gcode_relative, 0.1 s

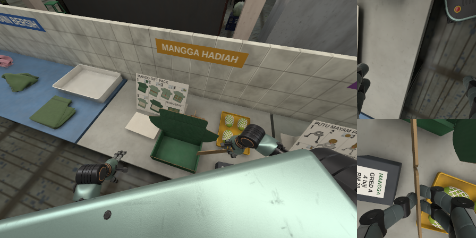R 260 -331 197, 8 -1 -100, 99 -12 8, 0, tips 0 -6 145, 12 9 146, -12 9 146. L 306 271 168, 29 0 -96, -91 30 -28, 126, tips 0 75 145, 12 -74 147, -12 -74 147. Base. Head -12 58. Camera 119 -16 853, 52 -11 -85, -21 -98 0

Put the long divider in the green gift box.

T1 G91 G1 X-5.9 Y11.4 Z-1.8 A0.0 B-0.1 C-4.9 S0.0
T2 G91 G1 X-0.3 Y0.1 Z0.0
